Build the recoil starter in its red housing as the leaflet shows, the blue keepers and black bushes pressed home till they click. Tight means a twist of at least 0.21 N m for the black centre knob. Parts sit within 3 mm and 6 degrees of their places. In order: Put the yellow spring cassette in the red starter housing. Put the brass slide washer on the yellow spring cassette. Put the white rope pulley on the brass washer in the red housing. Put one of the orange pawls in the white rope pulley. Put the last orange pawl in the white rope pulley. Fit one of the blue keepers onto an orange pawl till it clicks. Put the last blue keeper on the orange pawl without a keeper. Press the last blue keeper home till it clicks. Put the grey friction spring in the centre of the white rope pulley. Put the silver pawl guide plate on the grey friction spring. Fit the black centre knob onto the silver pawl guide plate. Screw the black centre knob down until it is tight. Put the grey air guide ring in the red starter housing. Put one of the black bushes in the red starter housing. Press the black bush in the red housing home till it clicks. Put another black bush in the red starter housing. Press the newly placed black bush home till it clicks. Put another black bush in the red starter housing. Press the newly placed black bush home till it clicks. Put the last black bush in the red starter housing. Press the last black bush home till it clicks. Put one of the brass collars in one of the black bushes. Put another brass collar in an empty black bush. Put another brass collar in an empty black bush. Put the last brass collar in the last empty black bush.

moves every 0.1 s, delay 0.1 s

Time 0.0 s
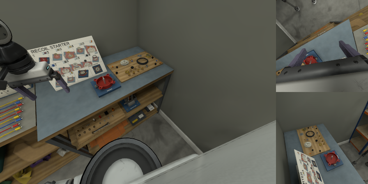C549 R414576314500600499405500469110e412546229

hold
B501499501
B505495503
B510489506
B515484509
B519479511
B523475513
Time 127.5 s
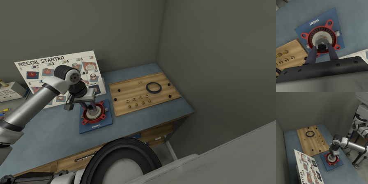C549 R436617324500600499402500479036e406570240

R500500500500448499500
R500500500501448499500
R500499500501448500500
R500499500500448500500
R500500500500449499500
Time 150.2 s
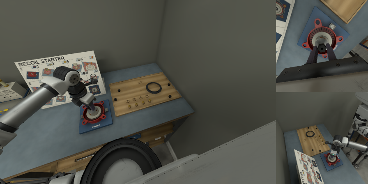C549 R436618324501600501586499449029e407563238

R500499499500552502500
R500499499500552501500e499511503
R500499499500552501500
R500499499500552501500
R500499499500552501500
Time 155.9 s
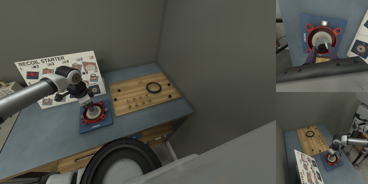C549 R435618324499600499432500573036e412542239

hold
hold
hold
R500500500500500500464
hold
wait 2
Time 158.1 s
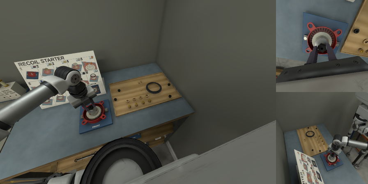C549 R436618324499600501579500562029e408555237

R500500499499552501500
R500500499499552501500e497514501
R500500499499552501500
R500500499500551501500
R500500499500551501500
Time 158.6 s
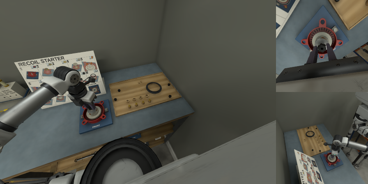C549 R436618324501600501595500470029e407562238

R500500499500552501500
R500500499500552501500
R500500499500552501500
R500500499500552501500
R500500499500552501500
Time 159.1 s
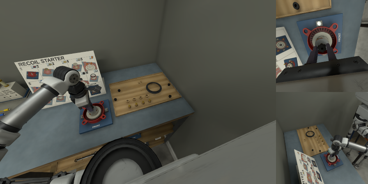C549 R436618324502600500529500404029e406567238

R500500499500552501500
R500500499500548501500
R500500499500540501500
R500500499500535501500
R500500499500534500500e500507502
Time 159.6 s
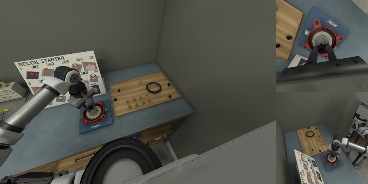C549 R436618324501600500448500415029e406570239

R500500499500533500500
R500500499500533500500
R500500500500534501500e500494500
R499500500500533501500e501484499
R499500500500533500500
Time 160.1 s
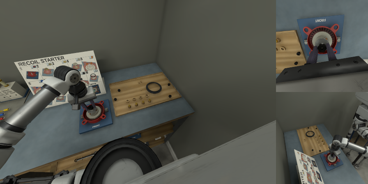C549 R436618324500600499408500461029e406572240

R500500500500533500500
R500500500500530500500
R500500500500525501500
R500500500500518501500
hold
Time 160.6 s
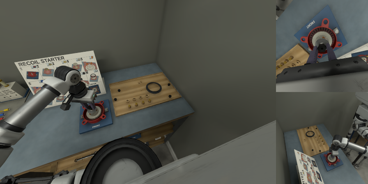C549 R436618324500600499401500511029e406570240

R500500500500503500500
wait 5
R500501500
hold
hold
R500501500500501500510
R500501500500501500507
hold
hold
hold
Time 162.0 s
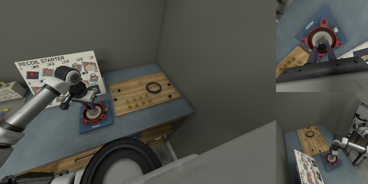C549 R436618324500600499401500515033e406571240

hold
hold
hold
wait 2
R500493500
R501487500500500500540
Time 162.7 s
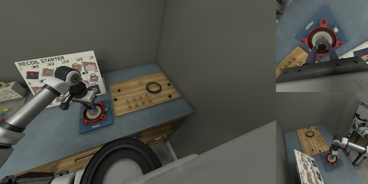C549 R436618324500600499401500516036e406571240

R506482503500500500540
R513481508500500500540
R526488516499499500540
R538496523500498500540
R544503526500498500540
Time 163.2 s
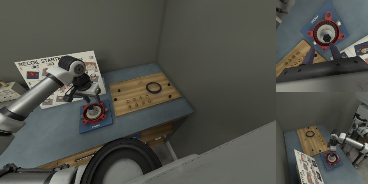C549 R444610329500600499401500515057e406566247

R546507527500498499540
R547509527500498499534
R547509528500498500500
R546509528500497500500
R546509527501497499500
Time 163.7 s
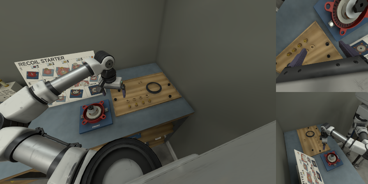C549 R469614343499600498401500510110e409563274

R546509527501497499500
R546509527
R546509527500498500500
R546509527501497500500
R546509527501497499500
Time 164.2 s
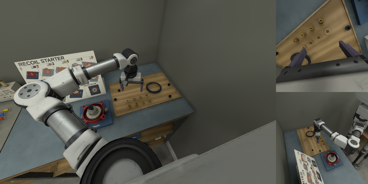C549 R494619358500600498400500505110e422562301

R546509527501497499500
R546510527500497500500
R545510527500498500500
R542511526
R538512523501499499500
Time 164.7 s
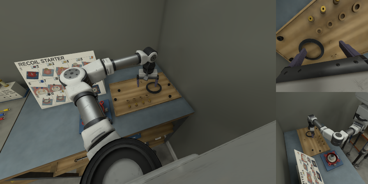C549 R519625373500600498400500500110e442564322

R530512518501498499500
R521513513
R512511508
R505509504
hold
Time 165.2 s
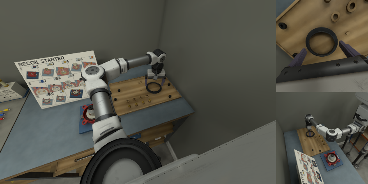C549 R532631380500600499400500498110e456568331

R500501500
hold
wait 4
R500503500
R500506500
R500508500
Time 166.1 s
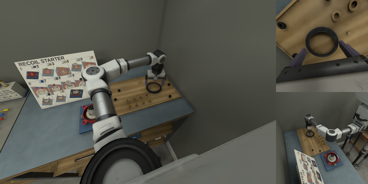C549 R532632380501600499400501499110e457569331

R500508500
R500508500
R500506500
R500503500
R500501500
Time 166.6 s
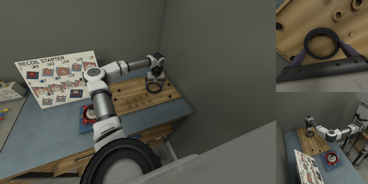C549 R532636380500600499400500499110e457571331

R500500500500500500477
hold
hold
hold
hold
hold
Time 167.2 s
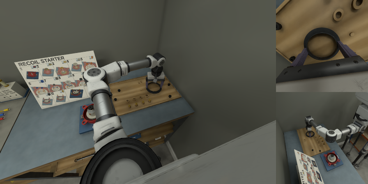C549 R532636380500600499400500499099e457571331

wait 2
R500494500
R499487499
R493480496500499500500
R485476491500498500500
R472477484500497500500
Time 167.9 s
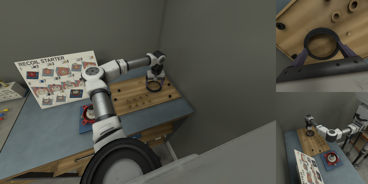C549 R531631380500600499400500498099e455568330

R462481478500496500500
R456485474499495500500
R455488473499495500500e462496469
R455489473499494501500e462496465
R455490473499494501500e463497462
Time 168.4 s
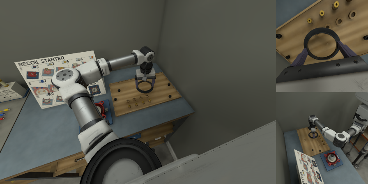C549 R511621368501600500400501490099e436563317

R454490473499493500500e466495459
R454490473499493500500e468495456
R454490473500493500500
R455490473500493500500
R454490473499493501500
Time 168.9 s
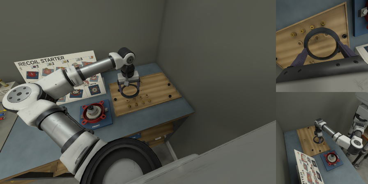C549 R486616353501600500403501478099e418560294

R454490473499493501500
R455490473499493500500
R455490473500494500500
R454490473500494500500
R455491474499494500500
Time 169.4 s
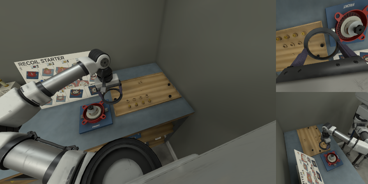C549 R461610339501600500406501465099e408560266

R456493475499495501500
R459497476500496501500
R467505480500497500500
R476512486499498500500
R487520493
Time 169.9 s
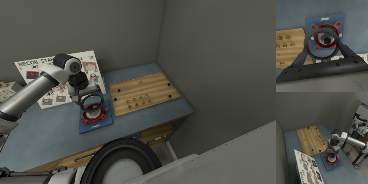C549 R439608326501600500410501457099e406563243

R495524498500499501500
R500525500
R500523500
R500517500
R500511500
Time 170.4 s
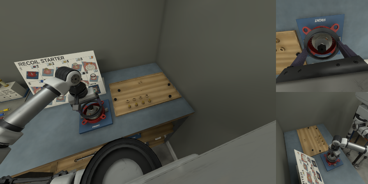C549 R436619324500600499410500456099e406569239

R501505500
hold
hold
hold
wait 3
R499503500
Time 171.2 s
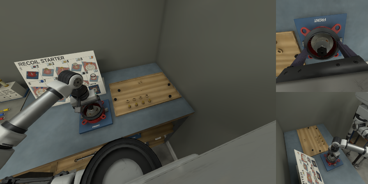C549 R436623324500600499410500456099e406570239

R499505500
R500506500
R500506500
R500506500
R500505500
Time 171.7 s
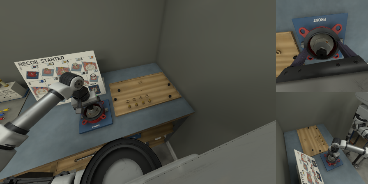C549 R435626324500600499410500456099e406571239

R500503500
hold
hold
R500501500500500500510
R500501500500500500508
hold
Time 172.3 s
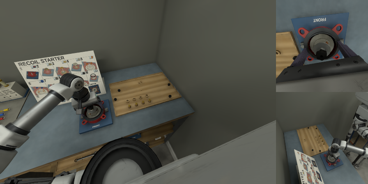C549 R436627324501600500410501456099e406572239

hold
hold
hold
hold
hold
R500494500
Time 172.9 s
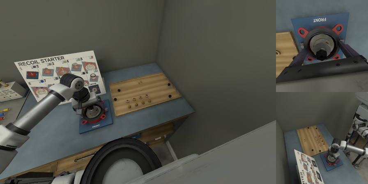C549 R436627324501600499410501456107e406572239

R500487500
R500480500
R501476500
R501473500
R502473502500500500460
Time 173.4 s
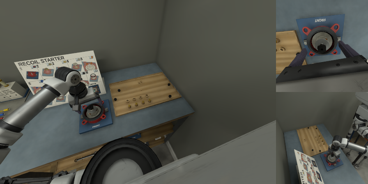C549 R436618324501600500410500456107e406568239

R509473510500500500460
R519475520500499500460
R528480529500498500500
R534486535500498500460
R536496538500498500460
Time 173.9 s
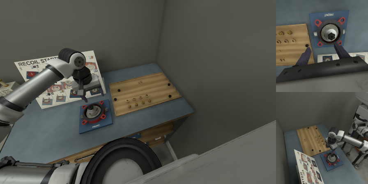C549 R445605334500600500411500454070e406559250

R535507537500498500472
R529522531500497500500
R522536523
R514543515501498499500
R508543509501498499500
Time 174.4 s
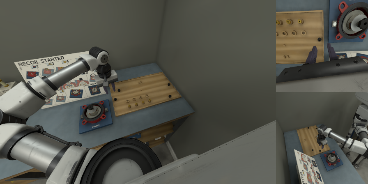C549 R461615350500600499413499451034e410559275

R504537504
R501529501
R500519500
R500511500500499500500
R500505500
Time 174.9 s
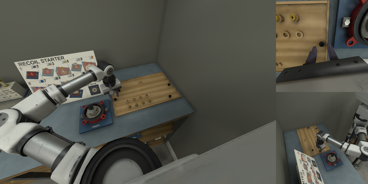C549 R462631352501600499414500449034e410568278

hold
hold
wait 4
R500505500
R501509500
R501510500
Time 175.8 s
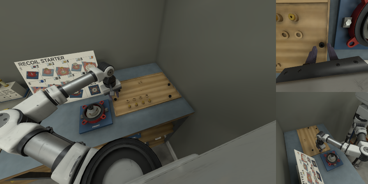C549 R462633352501600499414500449034e410569278

R500509500
R500506500
hold
hold
R500500500500500500474
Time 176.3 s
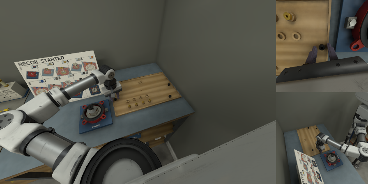C549 R463636352501600499414500449034e410571279

hold
hold
hold
hold
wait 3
R500493500
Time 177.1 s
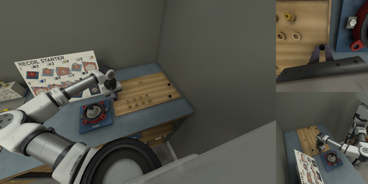C549 R463636352501600499414500449018e410571279

R499486500
R494479497500498500500
R486474493500495500500
R472473487500492500500
R461477482500489500500
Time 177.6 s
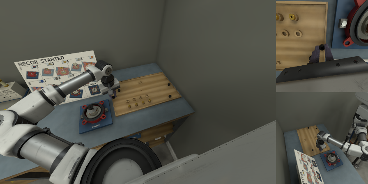C549 R459628350501600499416500446018e409566275

R455482480500487500500
R453485480500486500500
R452488479500485500500
R453491479499486500500
R457496480499489500500
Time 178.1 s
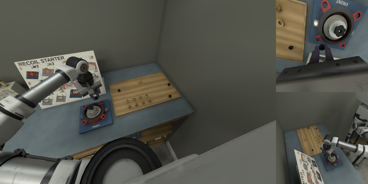C549 R436618340501600500432501427018e406562254

R463502483500491501500
R475511489500494501500
R487518495500497500500e499511494
R494517498e499511499
R498511499e499508498
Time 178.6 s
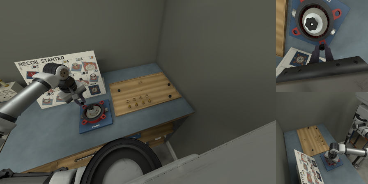C549 R419621333501600500443500418018e406564243

R500505500
hold
hold
hold
hold
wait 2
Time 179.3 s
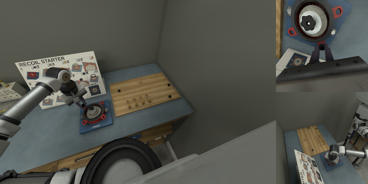C549 R419625332501600500443501418018e406567243

R501502499
R501503499
R500504500
R500505500
R500506500
R500505500
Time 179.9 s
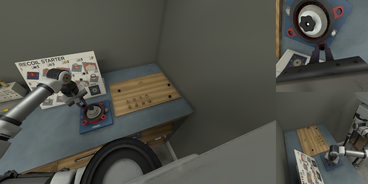C549 R419627332501600500443501418018e406568243

R501503500
hold
hold
hold
R500500500500499500510
R500500500500499500507
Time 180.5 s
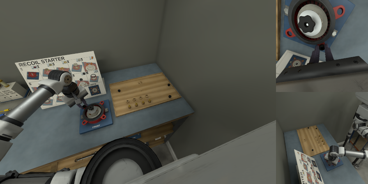C549 R419628332501600500443501418018e406569243

hold
hold
hold
hold
R500498500
